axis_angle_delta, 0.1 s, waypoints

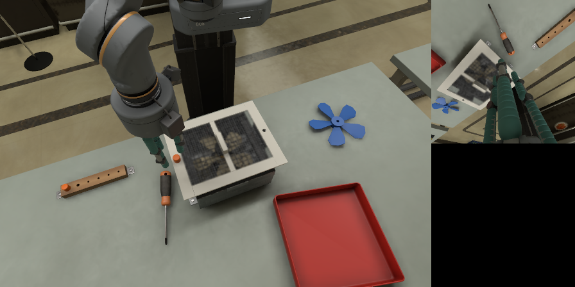R 527 -150 201, 0 0 -100, 19 -98 0, 40. Base. Camera 807 -63 687, -50 4 -86, 15 99 -4

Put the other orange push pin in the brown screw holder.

position: -1.7 0.5 -0.6
base: 0.0 0.0 0.0
